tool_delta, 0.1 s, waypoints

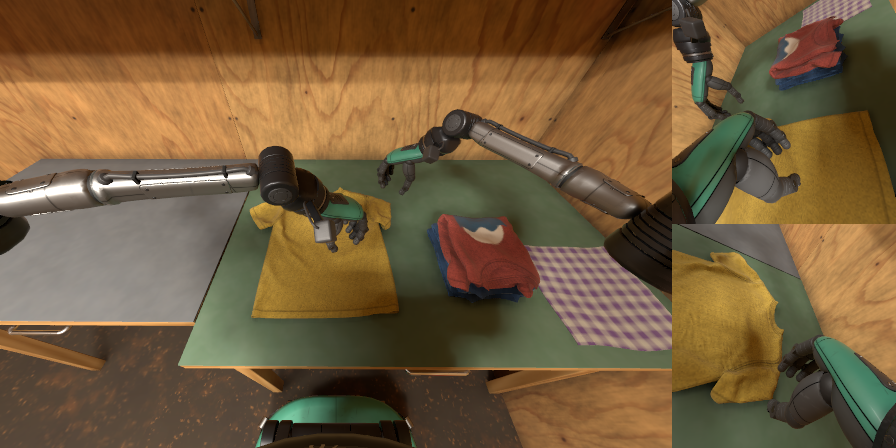R 159 391 500, -1 100 0, -80 -1 60, 39, tips 15 20 124, 21 74 126, 4 74 126, -13 74 121, -27 76 109. L 19 376 292, 0 100 -1, -87 -1 -49, 35, tips 15 -22 125, 21 -72 125, 4 -72 125, -12 -73 121, -28 -74 110. Base. Head 0 40. Camera 1293, 0 74 68, 100 0 0

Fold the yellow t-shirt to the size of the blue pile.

R504505515500500486501t500500500i500500500m500500500r500500500l500500500 L556479520500500519499t500500500i500500500m500500500r500500500l500500500 B500500500 E504501
